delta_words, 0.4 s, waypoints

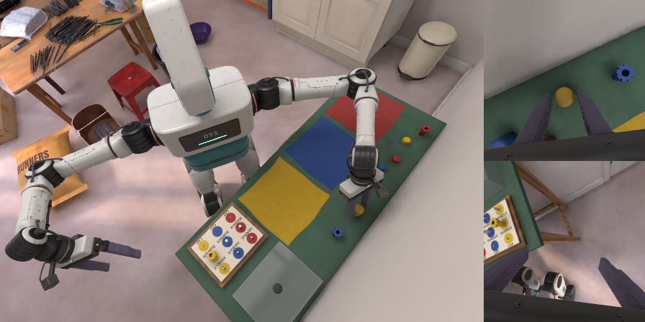R -460 792 69, 40 92 -7, -90 37 -24, 128. L 320 879 242, 17 94 -29, -87 1 -49, 46. Base. Camera 1702, -9 89 45, 100 10 0

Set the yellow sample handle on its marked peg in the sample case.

R right 0 L right 2 down 13 near 5 tipaway 0 B500500500
